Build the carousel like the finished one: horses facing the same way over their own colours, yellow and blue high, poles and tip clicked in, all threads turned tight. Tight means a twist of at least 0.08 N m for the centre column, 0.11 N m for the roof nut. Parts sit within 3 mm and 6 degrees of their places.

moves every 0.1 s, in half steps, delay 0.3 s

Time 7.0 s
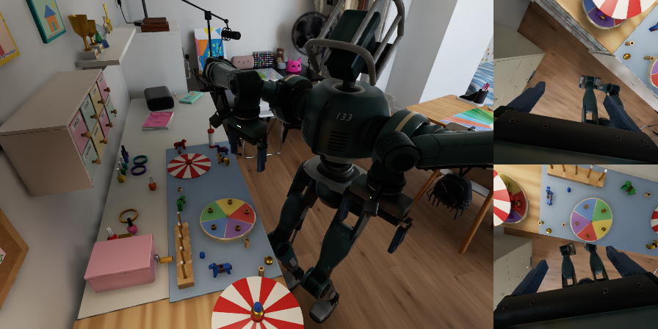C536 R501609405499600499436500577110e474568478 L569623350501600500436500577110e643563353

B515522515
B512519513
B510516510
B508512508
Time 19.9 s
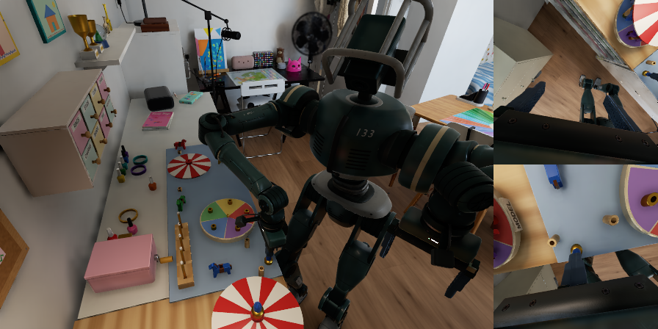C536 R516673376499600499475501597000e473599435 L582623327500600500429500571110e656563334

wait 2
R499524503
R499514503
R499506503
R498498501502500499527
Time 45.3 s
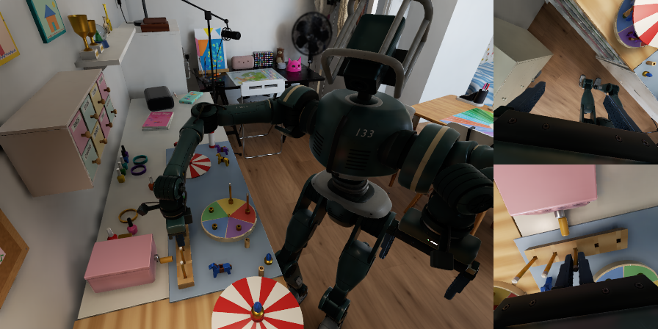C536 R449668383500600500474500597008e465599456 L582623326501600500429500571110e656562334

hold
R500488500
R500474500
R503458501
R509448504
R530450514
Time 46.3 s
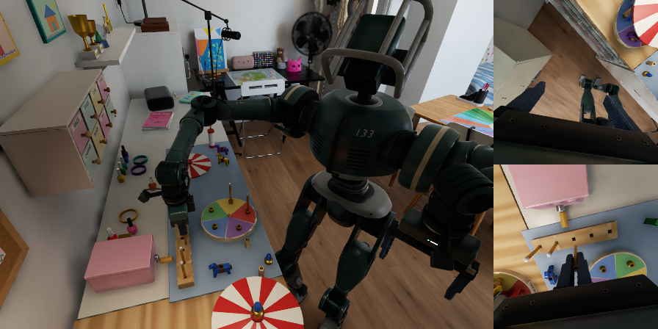C536 R452657384500600500474500597007e464594459 L582623326501600500429500571110e656562334

R596486548e499488540
R595494547500500500500e500494533
R590502543e500494523
R574512536
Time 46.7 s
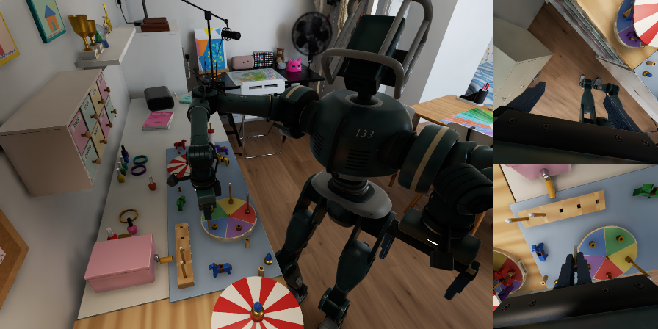C536 R472650395499600499474500597007e464589469 L582623326501600500429500571110e656563334

R554522525
R528530515
R510528505
R502516499
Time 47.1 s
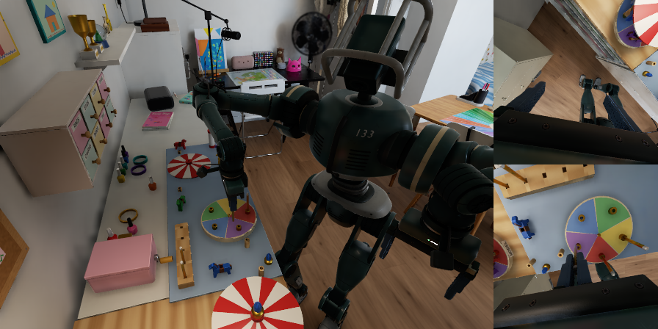C536 R488651403499600499474501597007e464588474 L582623327501600500429500571110e656563334

hold
R500500500
hold
hold
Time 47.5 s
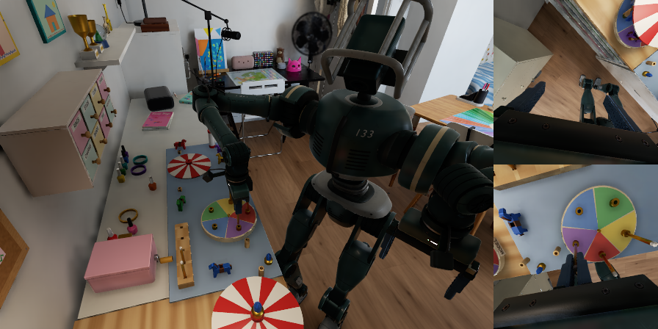C536 R492656405499600499474500597007e463590474 L582623326501600500429500571110e656563334

hold
R500502500
R500506500
R500510500
R501514502497500499500
R501518502
R500520500
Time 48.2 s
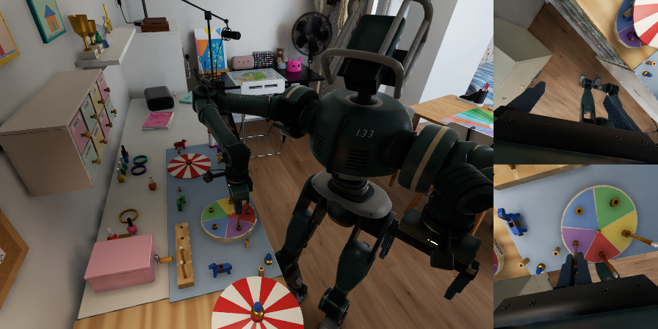C536 R492657405499600499474500597007e463591474 L582623326501600500429500571110e656563334

R500520500
R500518500
R500518500
R500516500
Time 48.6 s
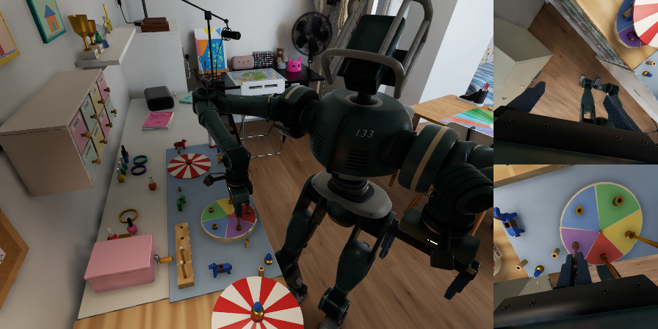C536 R492661405500600498474502597007e463592474 L582623327501600500429500571110e656563334

R500516500
R500520500
R498522501
R498520501
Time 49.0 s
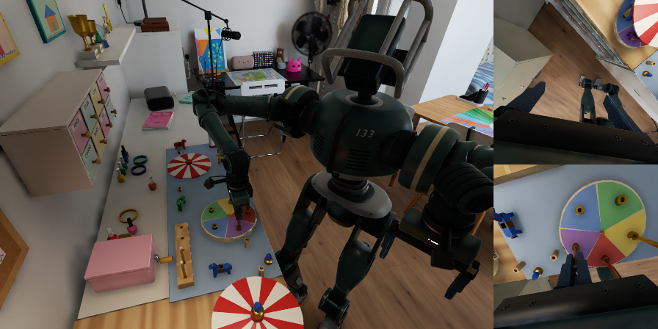C536 R492663405499600498474501597007e463594473 L582623327500600500429500571110e656563334

R500512500
R500504500
R500496500
R500488500
R500486500
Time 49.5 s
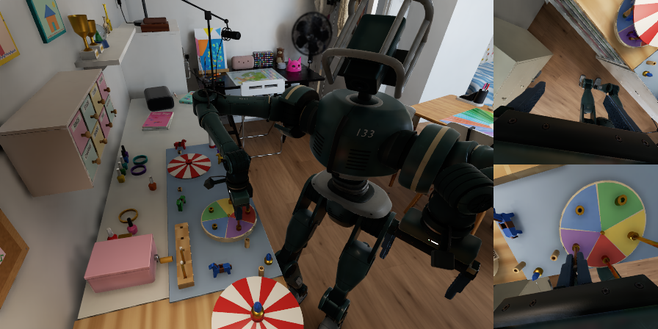C536 R492663405499600498474501597007e463594473 L582623327501600500429500571110e656563334

hold
hold
hold
hold
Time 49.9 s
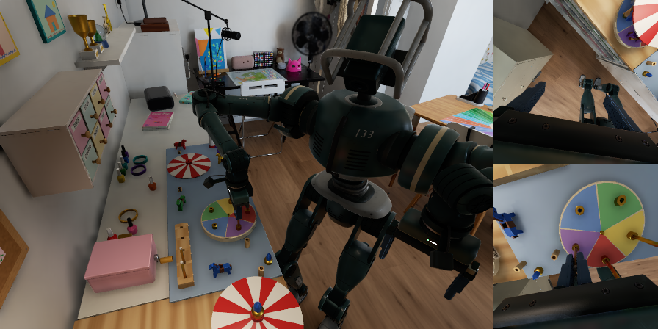C536 R492662405500600498474502597007e463594474 L582623326501600500429500571110e656563334

R500502500
R500508500
R501506502
R499502503503500501512
hold
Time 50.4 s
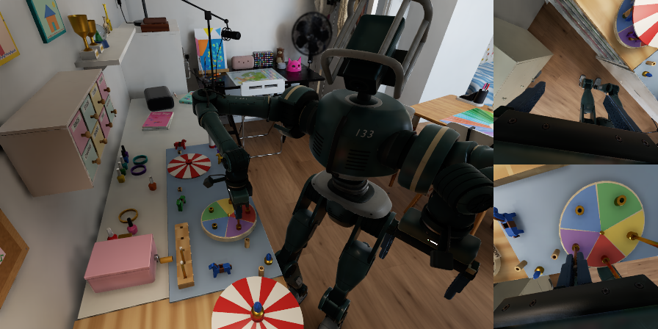C536 R492662405500600497474503597007e463594474 L582623326501600500429500571110e656563334

hold
hold
R500500500
R500490500
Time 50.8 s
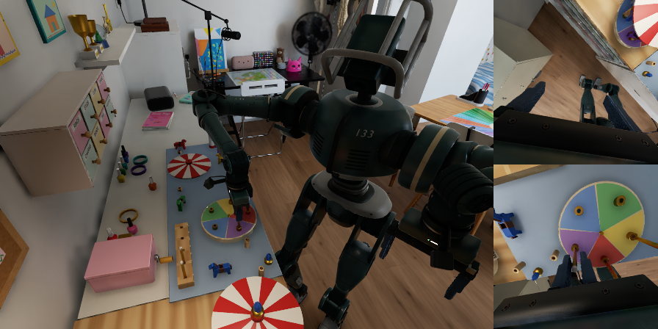C536 R492663405499600499474501597019e463594473 L582623327501600500429500571110e656563334

R500474500500500500507
R500456500e503472505
R498446497
R483452485
R465464470
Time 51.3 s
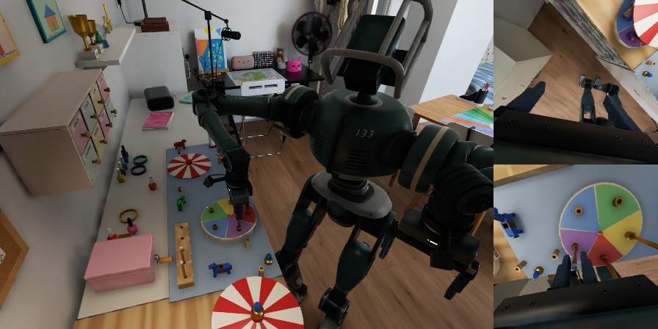C536 R492661405499600499474501597021e463593474 L582623326501600500429500571110e656563334

R443478453
R428486441
R421496434
R418500433500500500500
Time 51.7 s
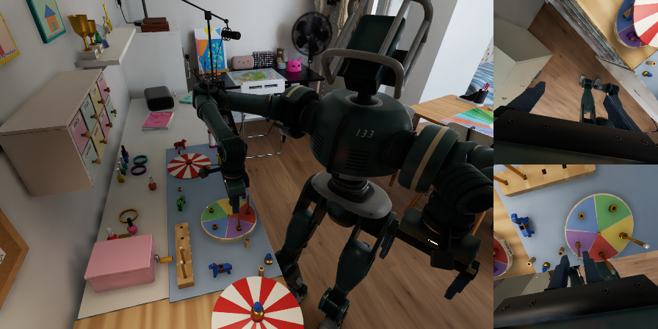C536 R489650402499600499474501597026e464588473 L582623327501600500429500571110e656563334

R418506433e507506439
R419512435e510508433
R423520437501500502500e514512432
R430528445
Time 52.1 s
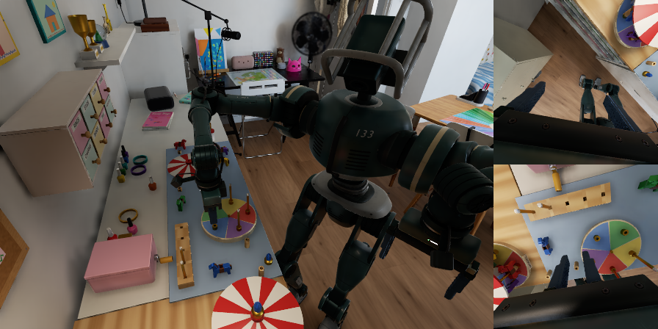C536 R474648390500600499474501597026e464589463 L582623326501600500429500571110e656563334

R450536461
R472546478
R486554490
R495556496
